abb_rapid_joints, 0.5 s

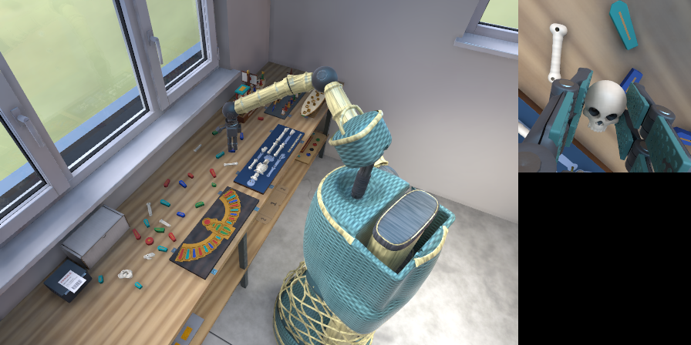R joints 118 18 45 85 -56 -61 -6, 848 -64 81, 2 1 -100, 80 -61 1, 36. Torso joints 525. Base. Camera -273 764 1348, 50 -46 -73, -67 -74 1
MoveAbsJ [118.4,18.2,45.1,84.6,-56.1,-61.1,-5.9], vmax, fine, tool0;
g_MoveTo 36.1;
Set_torso [524.6];
Set_base [0.0,0.0,0.0];

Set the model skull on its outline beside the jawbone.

MoveAbsJ [121.6,21.0,47.1,98.1,-60.3,-58.7,-16.2], vmax, fine, tool0;
g_MoveTo 33.0;
Set_torso [523.1];
